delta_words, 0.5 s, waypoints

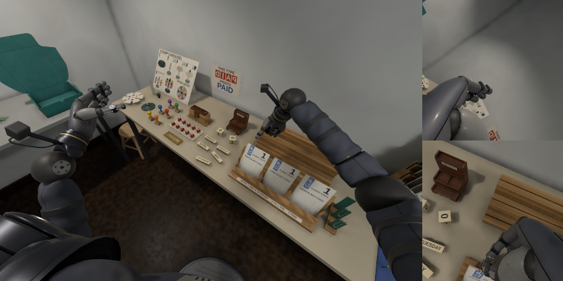R 204 481 472, -50 86 -12, 60 44 67, 0, tips 15 38 124, 16 56 125, 6 45 65, -10 42 57, -21 41 52. L -283 245 398, 74 -16 66, 68 13 -73, 96, tips 15 12 123, 21 -106 124, 4 -106 125, -13 -107 122, -28 -104 102. Camera 683, 0 74 68, 100 0 0

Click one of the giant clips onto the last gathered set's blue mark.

R left 13 down 40 near 16 tipaway 0t501507498i501494498m500500500r501499500l500500500 L right 0
